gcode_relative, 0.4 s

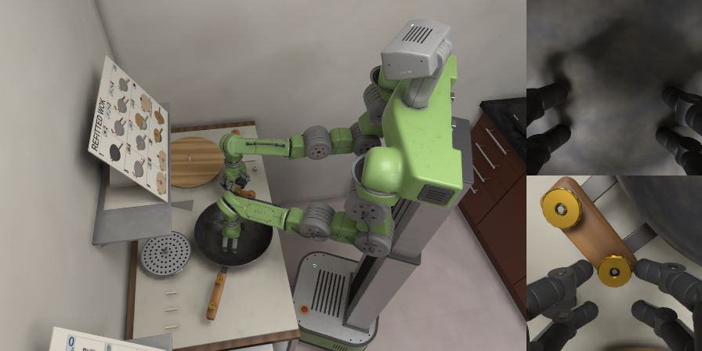R 551 -36 102, -1 0 -100, 52 86 0, 30, tips 19 -23 146, 18 23 146, -18 21 146, -18 -21 146. L 491 166 31, 0 0 -100, 13 -99 0, 71, tips 18 43 147, 18 -43 146, -18 -43 146, -18 43 147. Base. Camera 200 825 1327, 16 -61 -78, -96 -29 2

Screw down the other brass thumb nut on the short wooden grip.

T1 G91 G1 X1.3 Y13.1 Z-0.1 A0.2 B-0.1 C42.1 S17.8
T1 M100 (thumb) 0.0 6.1 -0.5
T1 M100 (index) 0.0 -5.3 0.1
T1 M100 (middle) 0.0 -5.0 0.0
T1 M100 (ring) 0.0 4.8 0.3
T2 G91 G1 X0.0 Y0.0 Z0.0 A0.0 B0.0 C0.0 S70.2
